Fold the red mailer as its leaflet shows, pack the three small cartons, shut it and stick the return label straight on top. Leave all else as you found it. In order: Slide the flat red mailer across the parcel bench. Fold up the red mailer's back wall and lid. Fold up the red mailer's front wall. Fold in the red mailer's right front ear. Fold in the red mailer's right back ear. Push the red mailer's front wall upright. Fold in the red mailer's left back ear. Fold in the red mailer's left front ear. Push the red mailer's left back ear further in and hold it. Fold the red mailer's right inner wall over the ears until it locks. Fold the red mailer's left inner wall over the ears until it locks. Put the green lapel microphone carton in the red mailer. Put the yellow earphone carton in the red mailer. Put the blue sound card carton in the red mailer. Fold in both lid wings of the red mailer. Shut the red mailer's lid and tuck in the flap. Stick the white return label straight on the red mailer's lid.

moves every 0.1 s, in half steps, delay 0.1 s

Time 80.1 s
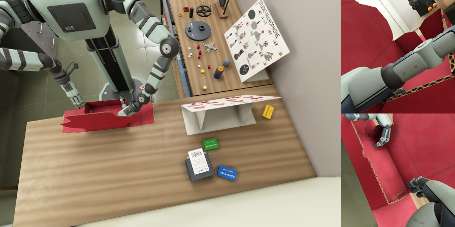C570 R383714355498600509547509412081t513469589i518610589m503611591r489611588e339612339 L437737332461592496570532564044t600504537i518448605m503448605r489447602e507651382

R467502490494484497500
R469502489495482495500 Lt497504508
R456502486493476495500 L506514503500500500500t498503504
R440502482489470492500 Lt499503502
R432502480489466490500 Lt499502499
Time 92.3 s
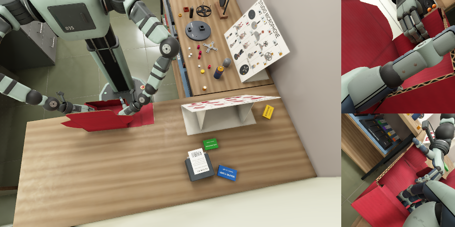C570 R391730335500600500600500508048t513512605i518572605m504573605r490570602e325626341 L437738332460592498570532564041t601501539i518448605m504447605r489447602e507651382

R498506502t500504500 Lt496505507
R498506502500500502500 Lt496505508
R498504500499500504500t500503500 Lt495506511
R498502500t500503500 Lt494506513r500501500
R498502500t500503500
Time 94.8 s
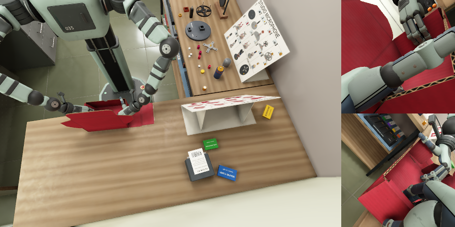C570 R390732335495600500600505508029t513530604i518571605m504573605r490571602e327626341 L437738332460592498570532564043t600503538i518448605m504447605r489447602e507651382

Rt504526486r500495499 Lt498500509
Rt504525487i499484497m500493499r500495499 Lt497504508r500499501
Rr500496500 Lt495510506
Rt503525487r500496500 Lt494510508
Rt503525487i500486497m500495499 Lt494509510r500498500
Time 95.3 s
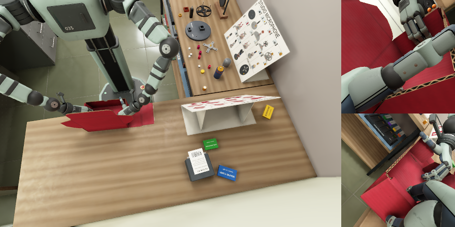C570 R388733335494600500600506507015t513537602i517563605m504565604r490565601e327626341 L437738332460592497570532564042t601502538i518448605m504447605r490448602e507651382

Ri500486497m500495499r500496500
Ri500486497m500495499r500496500
Ri500486497m500495499r500496500 Lt500499504r500501500
Rt503520489r500496500 Lt500498505
Rt503521489i499487496 Lt500497505
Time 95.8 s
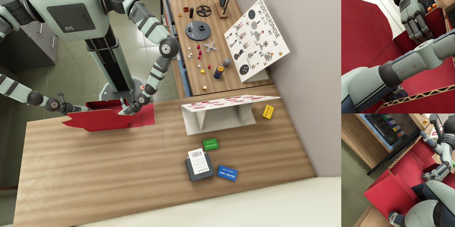C570 R388733335494600500600506507005t513542601i518559604m504560604r490561602e327626341 L437738332460592498570532564046t599507536i518448605m504447605r490447602e507651382

Rm500497499r500496499 Lt501496503r500502501
R508494501499500492500t503522488m500496499 Lt500497504r499502501
R508492501500500486500 Lt499501506
R506492501501500484500i500487496
R506492501501498484500
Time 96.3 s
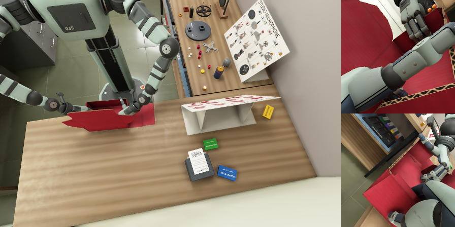C570 R389733335499600500600501507004t513542602i517558605m504560604r489560602e325627342 L437738332460592496570533563040t601500537i518448605m504447605r489448602e507651382

R506492501500498486500 Lt497509502r501499499
R504494501501500484500 Lt496510503r501498499
R502494500501500484500t503521488e476520512 Lt496509505r501497499
R502494500499500484500i500486496 Lt496507507m499501501
R500496500499500484500 Lt497505508m499502501r500499501
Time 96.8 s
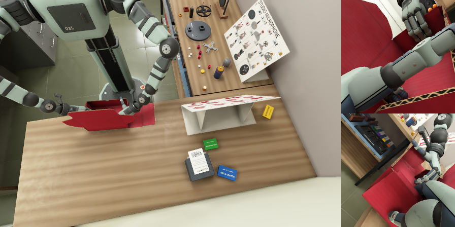C570 R389732336511599502599489508004t513543602i517559605m503560604r489560602e319631344 L437738332460592497570533564044t600504535i518448605m504447604r490447601e507651382

R500496500500500486500t503519489r501495499 Lt497504508m499503500r499501501
R498496500500500488500
R498494500500500490500
hold
hold
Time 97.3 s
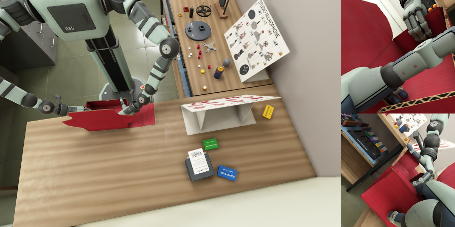C570 R389732335520598502598480508004t513542602i518558605m504559604r490560602e316634346 L437738332460592497570532564044t600505537i518448605m503448605r489446602e507651382

hold
R504494501499502504500 L505510507
R512494500500502514500 L505508507
R518494501499500518500 L505506507
R522496504497502518500 L503502507t499501506m501498501r500501500
R516496503498502510500 L501494506t499500507m501495502
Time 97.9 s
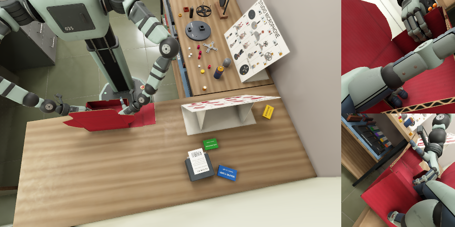C570 R390732335508600501599492507004t513542602i518558605m504559604r490560602e322630343 L437737332461592497570532564045t599507536i518448605m503451604r489447602e508651382

L501480506m501493503
R500500502500500500500 L499458504t498502505m500498501
Rt502522489i499486496m500495499r500495498 L497440504t498504501m500501499
R497500504 L498426502t499503499m500503499
L499424504m500502499e524456514
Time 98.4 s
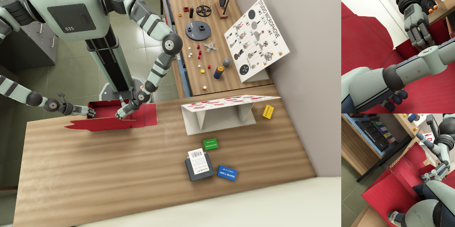C570 R392732335505600500600495507004t513542603i518558605m504559604r490559602e323629342 L437729332461592497570532564047t598506544i518448605m504445606r489447602e511645383

Rt502522488i500484495m500494498 L501428504e522460516
L507442507e519466517
R493498503500498500500 L531468534497498495500e530476540
R485498504500494500500 L558494563495496491500e543482568
R479498505500490500500 L572504577494496489500e545488585
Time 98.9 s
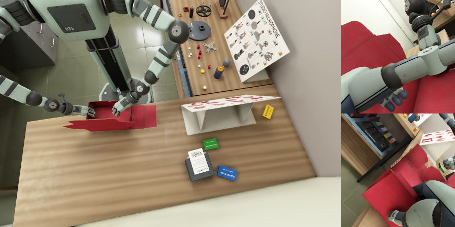C570 R391732335505600501600495507004t513543603i518559605m503559604r490559601e323629342 L440713335462592495570532564047t598507543i518448605m504447605r489447602e518635390

R475498506498490500500 L576504580494496489500
R477500506500492500500 L574506577494496489500
R481500505500492500500 L575506575494496489500
R489500502 L575506575494498489500
L576506578494498489500
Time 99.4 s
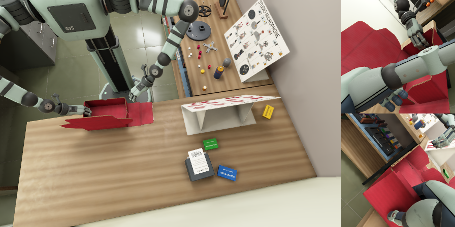C570 R386732336505600501599495515004t513543603i518559605m503559604r490559601e321628343 L461715355472595488570529565047t598507543i518448605m504447605r489447602e528631417

R498498502 L572508577493496491500
L570514577495496491500
L566532576497498493500
L559548573499498496500
Rt501521489i499483494 L553558570
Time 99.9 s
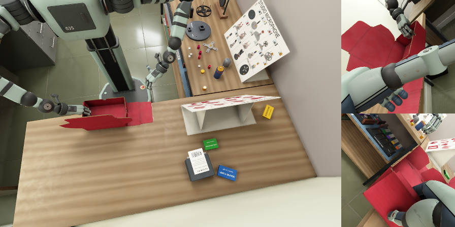C570 R385732336505600501599495516004t513543603i518559605m503559604r490559601e320627343 L481719376480596482570527566047t598507543i518448605m504447605r489447602e527632447

L548558565
L528534539
L510510516
L499500504
hold
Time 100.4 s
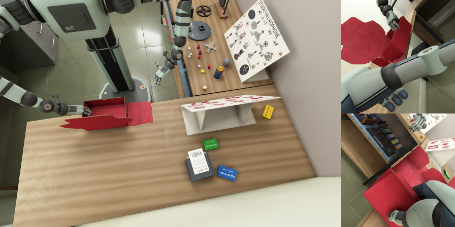C570 R385732336505600501599495516004t513542603i517558605m503559604r490559601e320627343 L491730389481597482570526566047t598507543i518448605m504447605r489447602e526632450

hold
hold
R491500507
R482500509
R476498512
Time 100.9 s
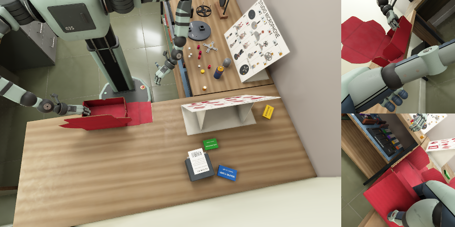C570 R383732337505600501599495516004t513542603i517558605m503559604r490558601e319627344 L491730389481597482570526566047t598507543i518448605m504447605r489447602e526632450

R476498512
R480498511
R485500508
hold
hold
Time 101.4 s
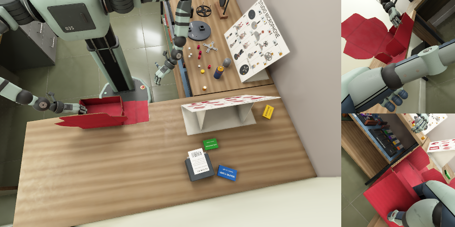C570 R379732339505600501599495516004t513542603i517558605m503559604r490558601e316627345 L491730389481597482570526566047t598507543i518448605m504447605r489447602e526632450

hold
Rt500517492i500487496m501495498
Rt499500500i501504499m501504500r500500499
Rt497468504i501529497m500521500r500514500
Rt499438493i501546488m500538494r499533497
Rt500438489i500543486m500543488r499544490
Rt501457485i500526487r500533490
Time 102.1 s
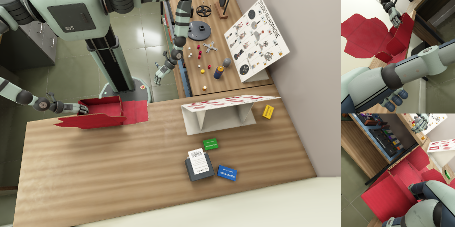C570 R379732339505600501599495516075t511502606i518593600m504586602r489581601e316627345 L491730389481597482570526566047t598507543i518448605m504447605r489447602e526632450

Rt500478487m500515493r501519491
Rt499489492m500508496r501509494
Rr500506496
Rt501497498m500502498r500504497
Rt502499499
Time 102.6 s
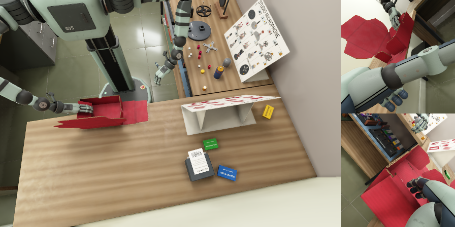C570 R379732339505600501599495516081t511470590i518610590m504610592r490609589e316627346 L491730389481597482570526566047t598507543i518448605m504447605r489447602e526632450

R500506498501504496500
R503520492501514492500
R504526490501516492500
R501522494
R498516500498502498500
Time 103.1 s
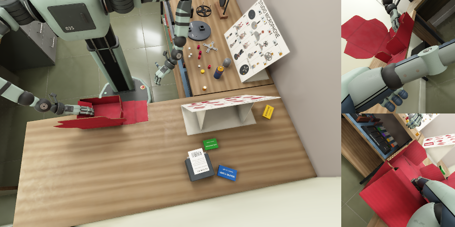C570 R380735338509600501599491508081t513469589i518610589m504610591r490611588e315631346 L491730389481597482570526566047t598507543i518448605m504447605r489447602e526632450

R498516502
R496518501
R493520503
R491522503
R491524503
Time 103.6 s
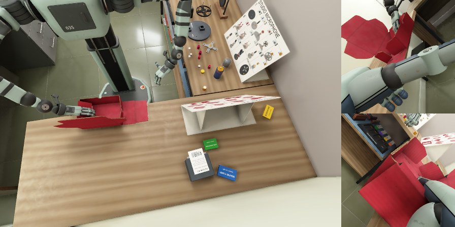C570 R381737337511599499599489508081t513469589i518610590m504610591r490611588e316633346 L491730389481597482570526566047t598507543i518448605m504447605r489447602e526632450

hold
hold
hold
R487522504 Lt504494488
hold
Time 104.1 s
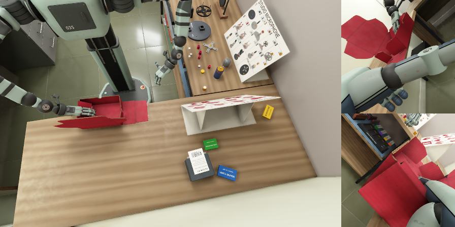C570 R382737337512599499599488508081t513469589i518610590m504610591r490611588e316634346 L491730389481597482570526566047t598507543i518448605m504447605r489447602e526632450

Lt503495489
Lt502496492
hold
hold
hold
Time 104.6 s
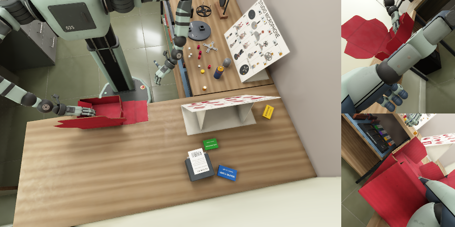C570 R382737337512599499599489508081t513469589i518610590m504610591r490611588e316634346 L491730389481597482570526566036t603497529i518448605m504447605r489447602e526632450

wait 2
R483518503 L475472469500506498500
R481516503 L449446439503514496500
R483516503 L439436427503516494500
R485516504 L439438427503516494500
L437446431504514499500
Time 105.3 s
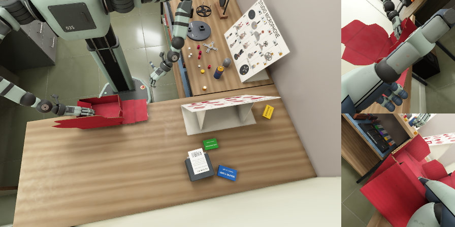C570 R381737337511599499599489508081t513469589i518610590m504610591r490611588e316633346 L483721379482597485576524561036t603496528i518448605m504447605r489448602e527631446

L430460432505510505500
L420482436506506513500
L413500439507504517500
L408510442507502519500e483516382
L408512442507502521500e475528394
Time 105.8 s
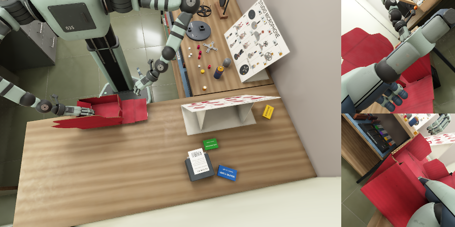C570 R380737337511599499599489508081t513469589i518610590m504610591r490611588e315633346 L463713361474596492579526555036t603496528i518448605m504447605r489448602e529630420

L408510444507502521500
L408510442507502521500
L410512442507502521500
L417518441507500519500
L439540441504500515500
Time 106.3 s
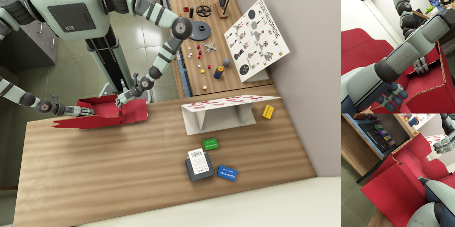C570 R380737337511599499599489508081t513469589i518610590m504610591r490611588e315633346 L436717344454589500573538556036t603497528i518448605m504447605r489448602e516641389

L464562447503500509500
L483564467
L496552487
L501540496498500500500e484534501
L500532500
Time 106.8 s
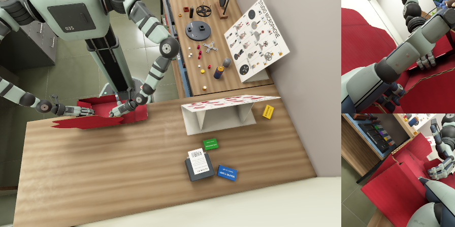C570 R380737337511599499599489508081t513469589i518610590m504610591r490611588e315633346 L429730334449586502571541557037t603497528i518448605m504447605r489448602e507651382

L500520502
hold
hold
hold
hold
L498504502
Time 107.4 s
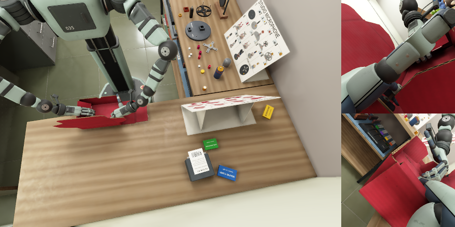C570 R381737337511599499599490508081t513469589i518610590m504610591r490611588e316633346 L429735334449586501571541557037t603497528i518448605m504447605r489448602e505655382

L495510503500498498500
L495512507499492492500
L494514509500488486500
L494514509501486482500
L497514508503486484500
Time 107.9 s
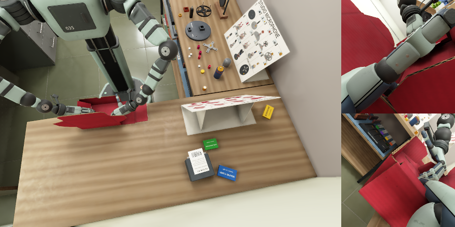C570 R381737337510599499599490508081t513469589i518610590m504610591r490611588e316633346 L429737335454589498571538560037t603497528i518448605m504447605r489448602e505655383

L497514504502492490500
L498512502
L500512502
Lr501499500
Lm499500501
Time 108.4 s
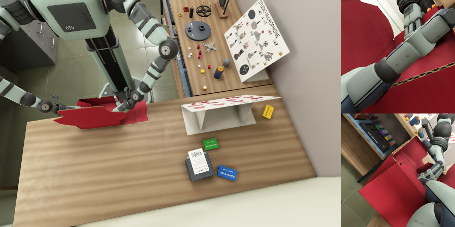C570 R381737337510599499599490508081t513469589i518610590m504610591r490611588e316633346 L429738336461592495569533564037t603497528i518448605m504448605r490447602e506654382

hold
Lt498506505m499501501
Lt498506506r499500500
Lt498505506m499502501
Lt497505508
Lt497505508m500501501
Lt496506511
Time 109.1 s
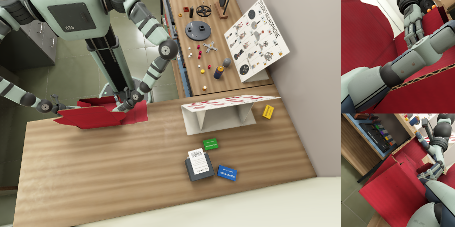C570 R381737337510599499599490508081t513469589i518610590m504610591r490611588e316633346 L428738336460592495569533564042t601503535i518448605m503448605r489447602e506654382

Lt495507512m501499501
Lt495506512m502499500
Lt494507512m502498500
Lt493507514
Lm499498499
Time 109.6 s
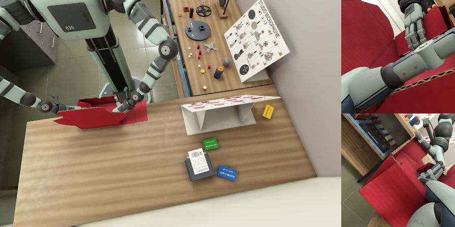C570 R381737337510599499599490508081t513469589i518610590m504610591r490611588e316633346 L429738336460592497569532565045t600505538i518448605m505448605r489447602e506654382

Lt495505512m499500500
Lt497503509m499501500
Lt497502509
L500506502t498500507r500501500
L500498502t498500506m499501500
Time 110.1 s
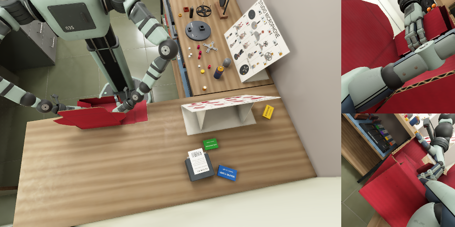C570 R381737337510599499599490508081t513469589i518610590m504610591r490611588e316633346 L429738336461592498569531565045t600505538i518448605m504447605r489447602e506654382

L500492502t498500508
L498486500t497501509
L499488496
L498494489t499501503
L498500488t499502502
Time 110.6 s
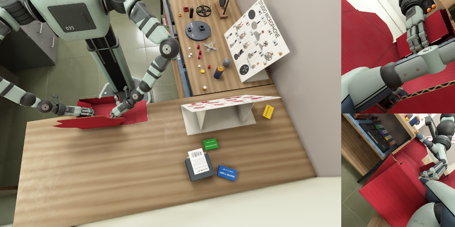C570 R381737337510599499599490508081t513469589i518610590m504610591r490611588e316633346 L429735336461592497570532565044t598505546i518448605m503448605r489448602e507652382

L498502488t500502500
L499510494t500502498
L498516498t500502497
L498520502t499505496
L500520502
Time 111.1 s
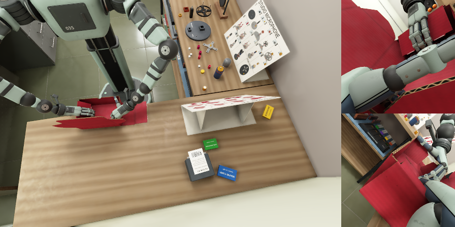C570 R380737337511599499599490508081t513469589i518610590m504610591r490611588e316633346 L429737333461592497569532564044t599504542i518448605m503448605r489448602e505653381

hold
L502514502
Lt498503502m501500500
hold
Lt502497494m501500500
Lt502497491
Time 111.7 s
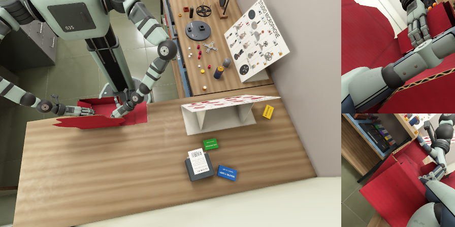C570 R380737337510599499599490508081t513469589i518610590m504610591r490611588e316633346 L429738333461592495569532564045t599505536i518448605m504448605r489448602e505654381

Lt502497492
L499512504t501496494
Lt501497496m499500500
Lt501498498
Lm499501500
